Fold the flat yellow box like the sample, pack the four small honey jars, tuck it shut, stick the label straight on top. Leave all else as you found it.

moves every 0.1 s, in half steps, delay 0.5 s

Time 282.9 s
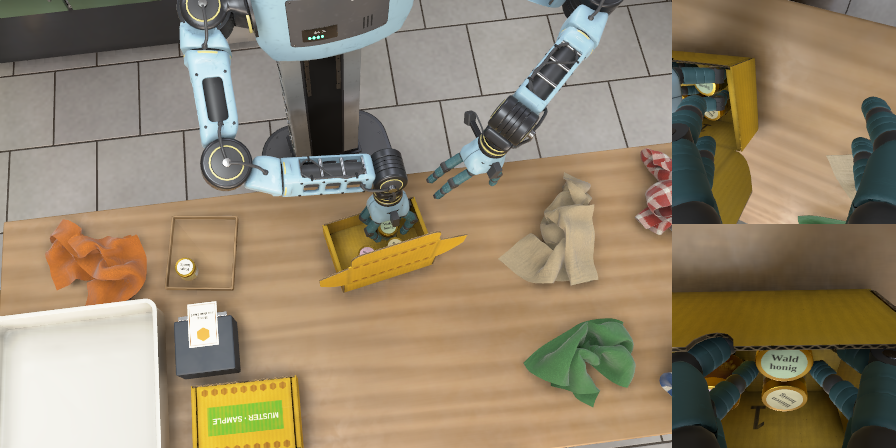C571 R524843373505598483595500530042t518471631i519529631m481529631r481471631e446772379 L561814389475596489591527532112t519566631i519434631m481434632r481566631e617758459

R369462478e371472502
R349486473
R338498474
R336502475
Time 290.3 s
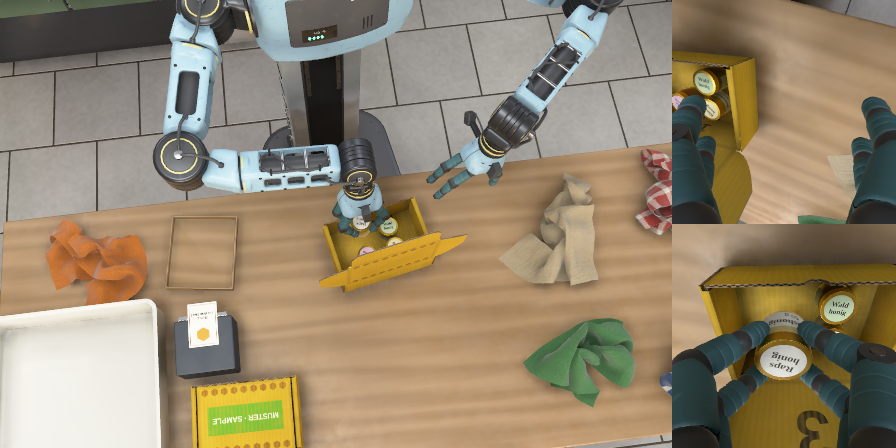C571 R509822368505598483595500530019t519482629i519517630m481518630r481481630e429761376 L561814389475596489591527532112t519566631i519434631m481434632r481566631e617758459

Ri501483494m501480492r501521491
Ri501483493m501480492r501521491
R499518502i501483493m501480492r501521491
R499550502i501483493m501480491r501521491
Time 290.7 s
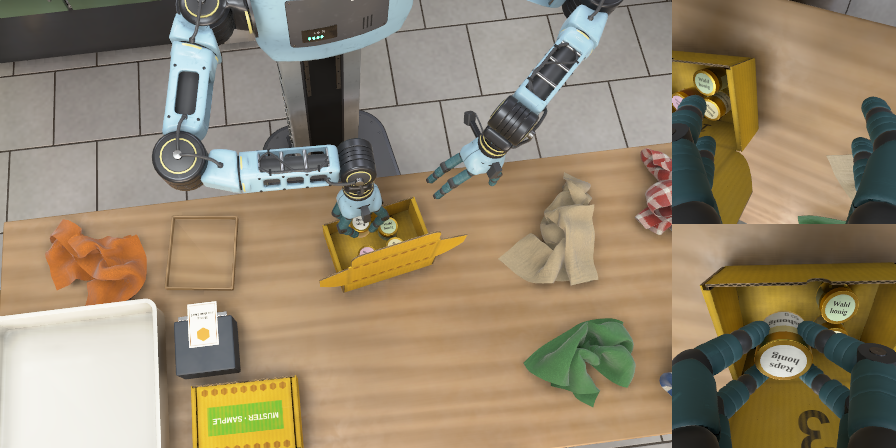C571 R508822368505598483595500530019t519482629i519517630m481518630r481481630e429761376 L561814389475596489591527532112t519566631i519434631m481434632r481566631e617758459

R499582502i501483493m501480491r501521491
R497600503i501483493m501480491r501521491
R497592503i501483493m501480491r501521491
R497570503i501483493m501480491r501521491
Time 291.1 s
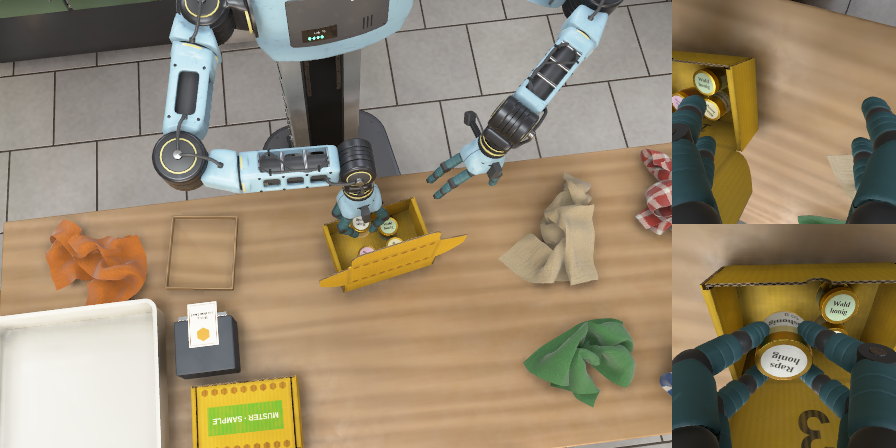C571 R508823368505598483595500530019t519482629i519517630m481518630r481482630e429762376 L561814389475596489591527532112t519566631i519434631m481434632r481566631e617758459

R499544502i501483493m501480491r501521491e506514505
R499526502i501483493m501480491r501521491
R499512502t500505498i501491497m501490496r501511496
Rt499500500i500501500m500501500r500501500
